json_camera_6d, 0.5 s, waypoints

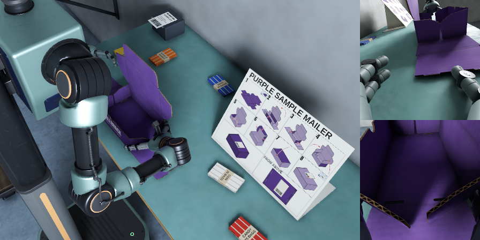R -121 56 1419, -50 -18 85, 81 -46 38, 126, tips 0 -88 137, 12 81 141, -12 81 143. L -323 -210 1640, 67 66 -32, -73 65 -20, 95, tips 0 57 145, 12 -55 147, -12 -54 147. Base. Camera 1150, 0 -64 -77
{"right": {"position": [-0.121, 0.056, 1.419], "rotation": [-0.317, -0.871, -0.376, 0.806, -0.456, 0.378], "gripper": 0.126, "thumb": [0.000, -0.088, 0.137], "index": [0.012, 0.081, 0.141], "middle": [-0.012, 0.081, 0.143]}, "left": {"position": [-0.323, -0.210, 1.640], "rotation": [-0.077, -0.371, -0.926, -0.734, 0.649, -0.199], "gripper": 0.095, "thumb": [0.000, 0.057, 0.145], "index": [0.012, -0.055, 0.147], "middle": [-0.012, -0.054, 0.147]}, "base": [0.000, 0.000, 0.000]}

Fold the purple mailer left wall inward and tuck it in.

{"right": {"position": [-0.122, 0.057, 1.422], "rotation": [-0.315, -0.872, -0.374, 0.807, -0.454, 0.378], "gripper": 0.126, "thumb": [0.000, -0.076, 0.143], "index": [0.012, 0.069, 0.146], "middle": [-0.012, 0.065, 0.148]}, "left": {"position": [-0.314, -0.224, 1.607], "rotation": [-0.058, -0.392, -0.918, -0.727, 0.647, -0.230], "gripper": 0.093, "thumb": [0.000, 0.055, 0.146], "index": [0.012, -0.054, 0.147], "middle": [-0.012, -0.054, 0.147]}, "base": [0.000, 0.000, 0.000]}
